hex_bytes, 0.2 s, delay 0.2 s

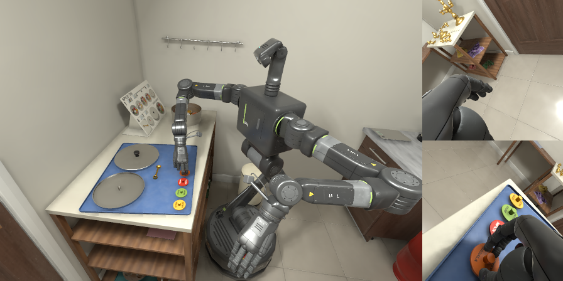R -109 720 800, 0 100 -1, 15 -1 -99, 24, tips 15 24 124, 24 64 126, 6 62 125, -10 40 66, -21 39 59. L 127 580 307, 0 100 0, 72 0 70, 96, tips 15 12 123, 21 -106 124, 4 -106 125, -13 -107 122, -28 -104 102. Base. Camera 747, 3 55 84, 100 -5 0

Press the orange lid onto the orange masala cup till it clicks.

800800800800800800D9D8008008008017C97FD8007D7801800800800800800800800800800800800800000800800800800800800800800800800800800800800800800800800
